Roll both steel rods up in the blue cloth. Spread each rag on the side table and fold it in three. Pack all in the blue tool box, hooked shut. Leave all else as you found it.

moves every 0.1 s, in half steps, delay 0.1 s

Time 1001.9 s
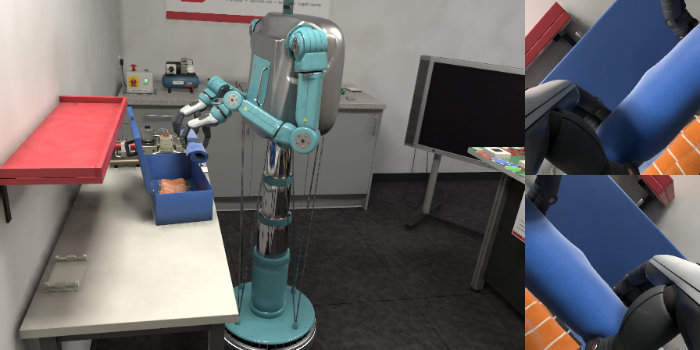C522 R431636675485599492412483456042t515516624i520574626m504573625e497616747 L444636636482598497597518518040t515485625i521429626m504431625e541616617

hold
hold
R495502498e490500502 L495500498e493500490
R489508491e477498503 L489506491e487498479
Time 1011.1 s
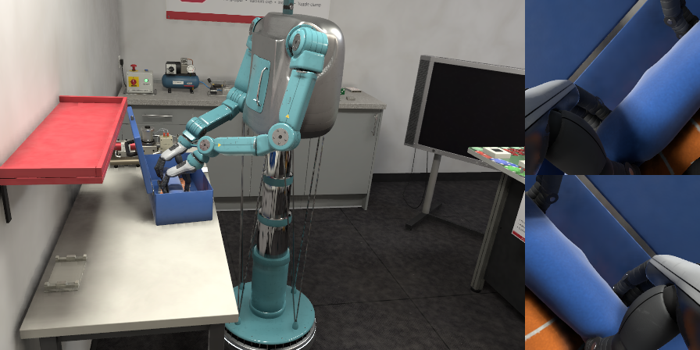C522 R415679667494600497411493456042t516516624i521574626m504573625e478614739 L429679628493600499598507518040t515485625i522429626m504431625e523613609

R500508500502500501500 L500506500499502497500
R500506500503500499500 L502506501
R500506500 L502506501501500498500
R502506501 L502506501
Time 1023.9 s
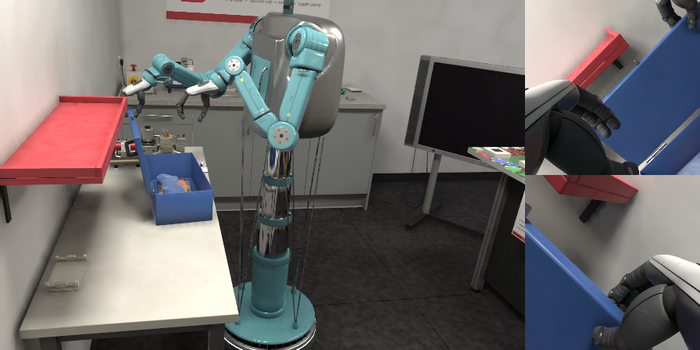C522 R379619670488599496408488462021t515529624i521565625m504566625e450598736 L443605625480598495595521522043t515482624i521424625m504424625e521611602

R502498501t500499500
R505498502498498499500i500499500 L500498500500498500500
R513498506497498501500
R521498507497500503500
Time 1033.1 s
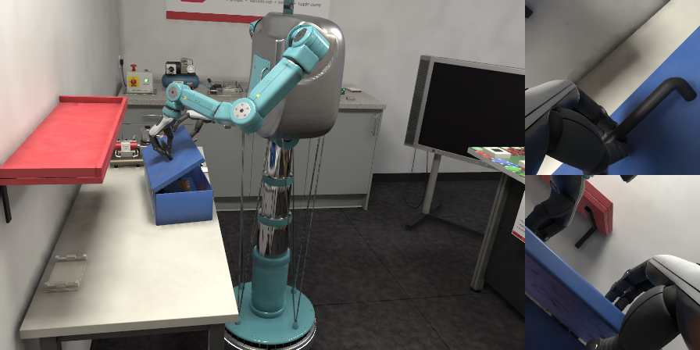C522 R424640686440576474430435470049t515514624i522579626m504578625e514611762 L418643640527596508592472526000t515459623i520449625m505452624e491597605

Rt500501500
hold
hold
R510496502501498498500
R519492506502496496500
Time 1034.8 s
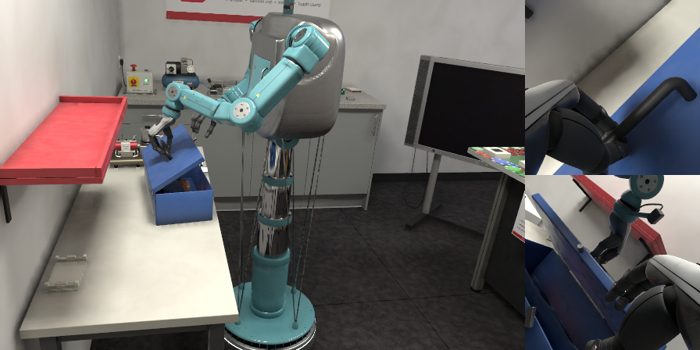C522 R445639690470588464445453431050t515514624i522579626m504579625e495594792 L418643640527596508592472526000t515459623i520449625m505452623e490596605

R518524493506472496500
R519528491506472496500
R518534488506472496500
R516538488508474497500
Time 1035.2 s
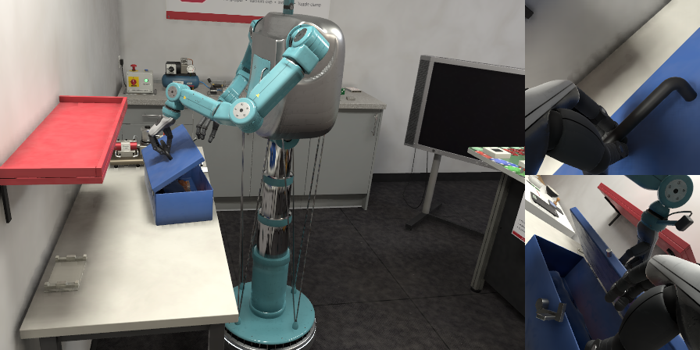C522 R449644688480591463459458419050t515514624i522579626m504579625e484590794 L418643640527596508592472526000t515459623i520449625m505452623e490596605

R512534488506476496500
R509528489504480495500
R506520492503486497500
R505514493503492499500
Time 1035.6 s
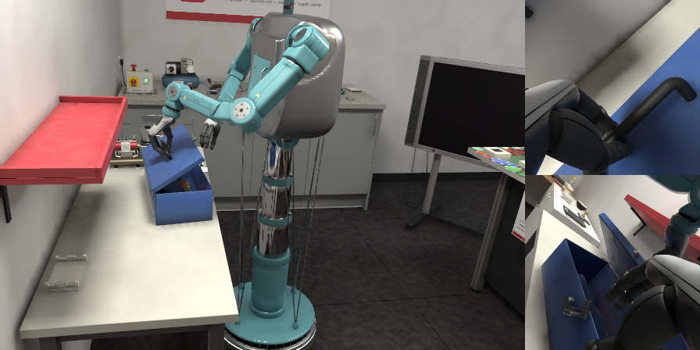C522 R452651686488592464471462412050t515514624i522579626m504579625e474589791 L418643640527596508592472526000t515459623i520449625m505452623e490596605

R503508497
R503504499501498498500
R500500500
hold
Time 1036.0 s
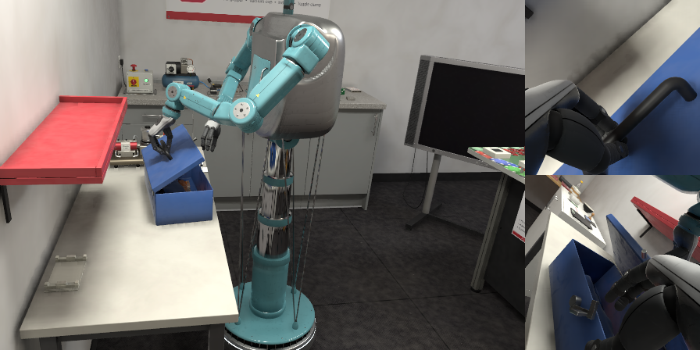C522 R453653685489593464474463411050t515514624i522579626m504579625e472589790 L418643640527596508592472526000t515459623i520449625m505452623e490596605

hold
L498496499
L500498500
L504500502499502502500
L508502501498502504500
L510506502498500504500
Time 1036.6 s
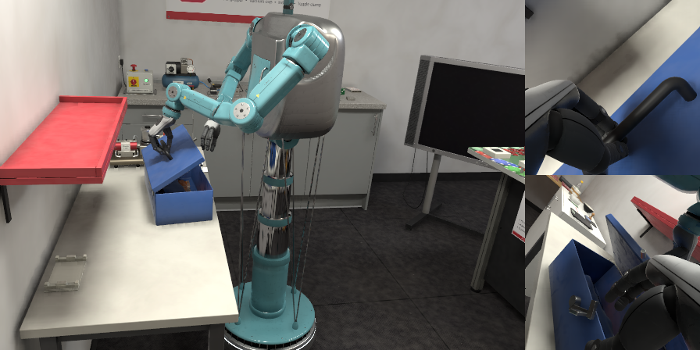C522 R452653685489593464474463411050t515514624i522579626m504579625e471589790 L418643640526596508593473526000t515459623i520449625m505452623e491597605

L512508503498500504500
L514508504498500504500
L514510504500500504500
L512510503500500504500
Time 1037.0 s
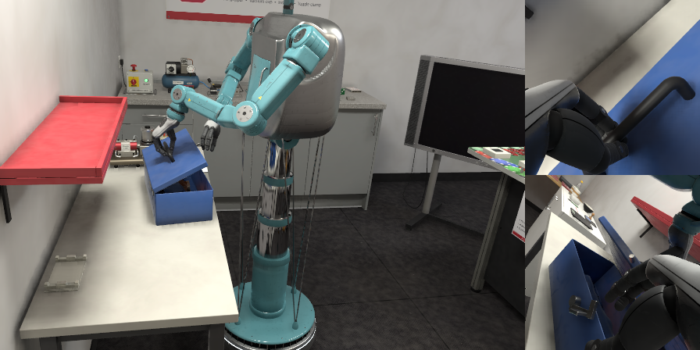C522 R453653685489593464474463411050t515514624i522579626m504579625e471589790 L421645641524597506593476526000t515459623i520449625m505452623e494599604

L512512503498500504500
L510510502498500505500
L509510504t502474488i499520490
L507510503498502504500
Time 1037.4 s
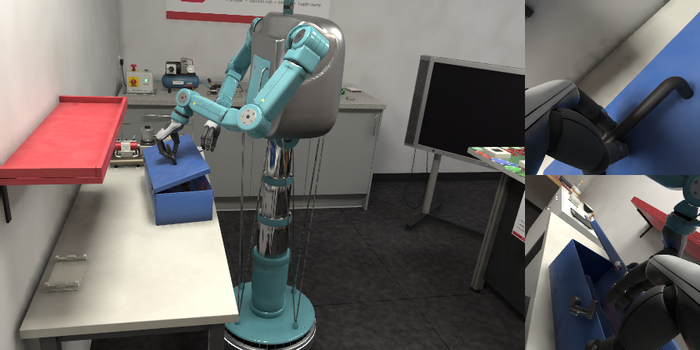C522 R453653685489593464474463411050t515514624i522579626m504579625e471589790 L423648642520598506594479527000t515459623i520449625m505453623e497601604

L507510503498502504500
L505508502
L504506502501500503500
L502504501
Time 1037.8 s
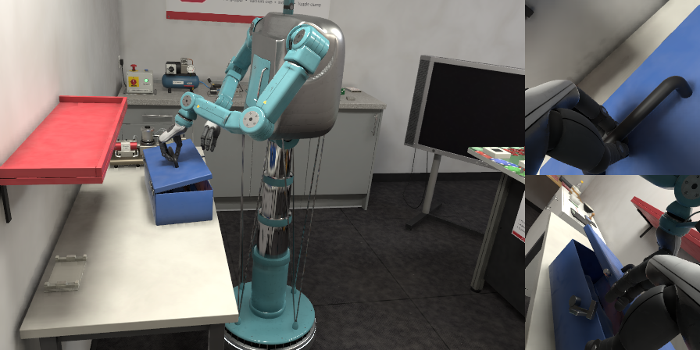C522 R453653685489593464474463411050t515514624i522579626m504579625e471589790 L425651642517598505595482526000t515460623i521450624m505453623e499602604

L502504501499500502500
L502504501
L502502501499500502500
L500502500
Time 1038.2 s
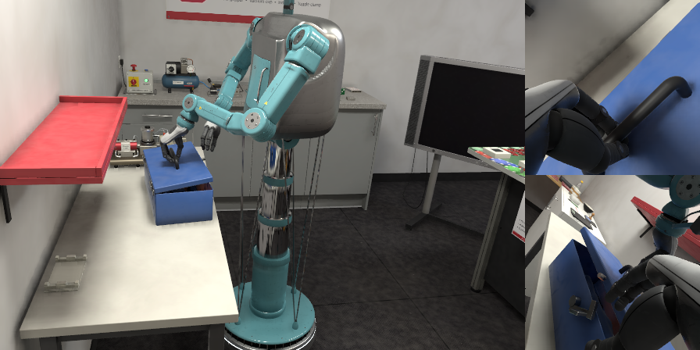C522 R453653685489593464474463411050t515514624i522579626m504579625e471589790 L425652643516599504595484527000t515460623i521450624m505453623e501603604

L500500500
L500500500500502500500
L500500500
L500500500
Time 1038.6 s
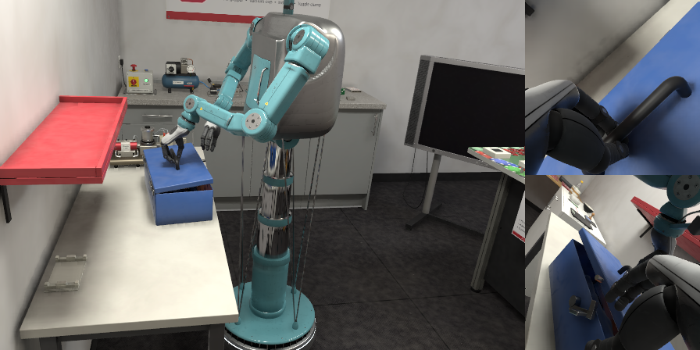C522 R453653685489593464474463411050t515514624i522579626m504579625e471589790 L426653643515599504595484527000t515460623i521450624m505454623e501604604

L500500500
L500500500499500502500
L500500500
L500500500
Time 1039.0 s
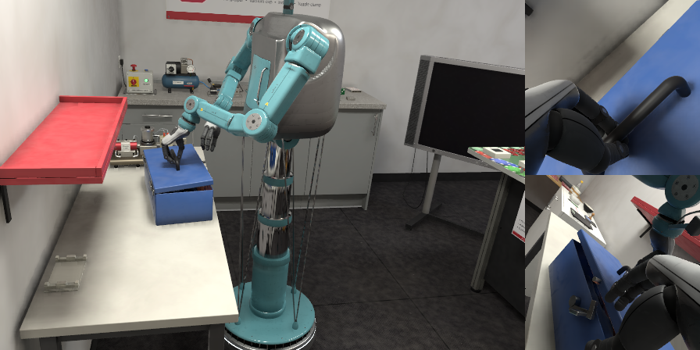C522 R453653685489593464474463411050t515514624i522579626m504579625e471589790 L426653643514599504595485527000t515460623i521450624m505454623e502604604

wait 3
L498498499t502473487i498518491
hold
L498500499
L500502500501502498500
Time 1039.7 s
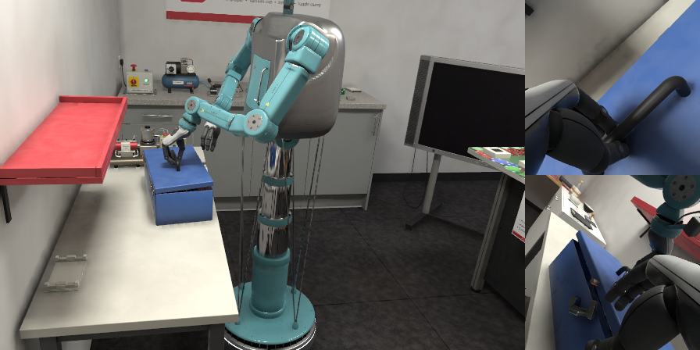C522 R453653685489593464474463411050t515514624i522579626m504579625e471589790 L426654643514599504595486527000t515459623i521450624m505454623e502604604

L500502500
L500502500502502496500
L500504500
L500504500502500496500
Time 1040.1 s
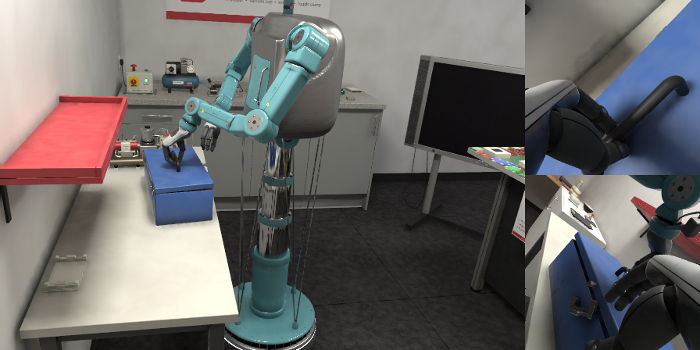C522 R453653685489593464474463411050t515514624i522579626m504579625e471589790 L427655643515599504595484526000t515459623i521450624m505454623e502604604

L500502500
L497500501
L498502499
L500502500501500498500
hold
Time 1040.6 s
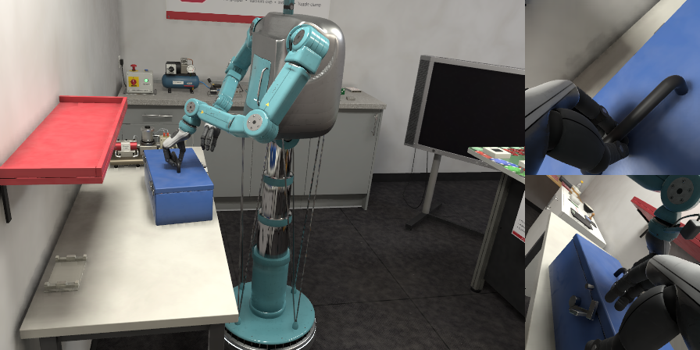C522 R453653685489593464474463411050t515514624i522579626m504579625e471589790 L427656643516599505595483526000t515459623i521450624m505454623e502604604

hold
R504500495501496503500t500497500i500503500m500503500
R508500491502492505500t500492500i500508500m500508500
R511502485503490508500t500486500i500514500m500514500
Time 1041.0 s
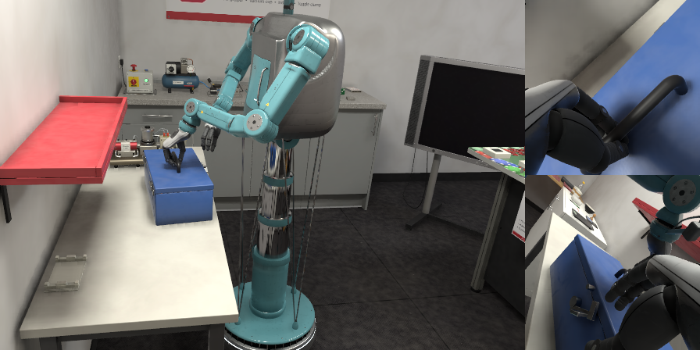C522 R453653685489593465476463410052t515513624i522581626m504581625e471589790 L427656644517598505595482527000t515459623i521450624m505454623e502604604

R513504481503486508500t500487500i500512500m500512500
R514506478504482511500t500492500
R513506475506480511500 Lt501474487
R511510474506480511500
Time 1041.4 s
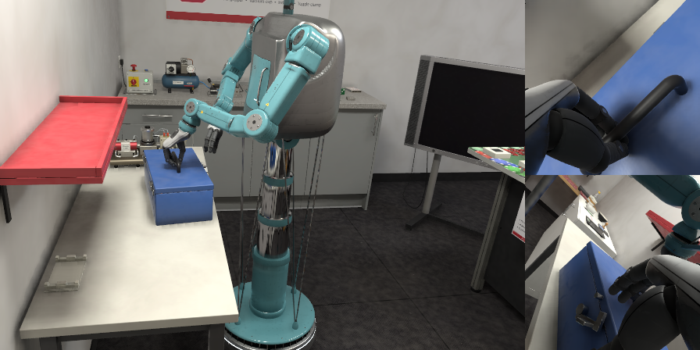C522 R456654681486593466488464407079t515500625i522594626m504594625e468590787 L427656644517598505595482527000t515459623i521450624m505454623e502604604

R509512474506482511500
R507514475505482513500
R505516474505480513500
R502518475506480511500
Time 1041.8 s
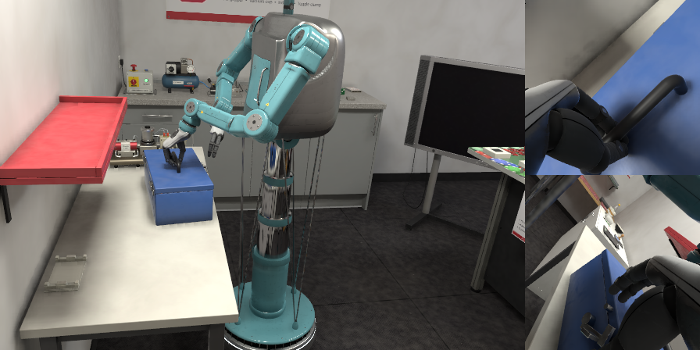C522 R458656675482593468504468405080t515499625i522594626m504594625e462591781 L428656644517598505595482527000t515458623i521450624m505454623e502604604

R501518472506480511500
R501520472506480511500
R499522473505480513500
R494530473503480512500
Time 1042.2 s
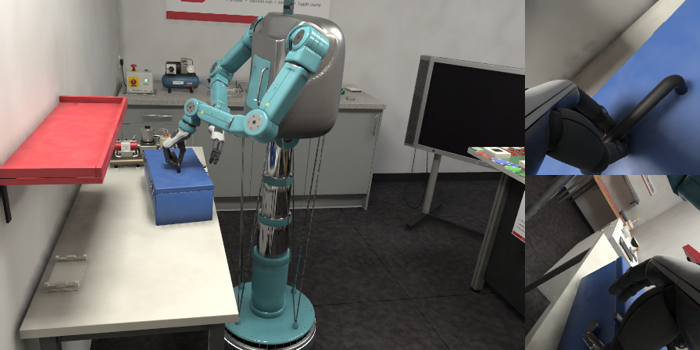C522 R458660669478592468521473406080t515499625i522594626m504594625e455591773 L428656644517598505595482527000t515458623i521450624m505454623e502604604

R490536474503482512500
R488536477503484512500
R490532483502488510500
R493526486501490507500
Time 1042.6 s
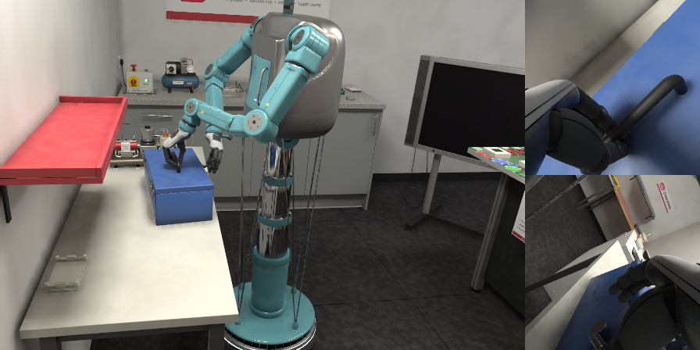C522 R456668664474591467535478409080t515499625i522594626m504594625e450592764 L428656644517598505595482527000t515458623i521450624m505454623e502604604

R495518491
R495508496501498503500
hold
hold
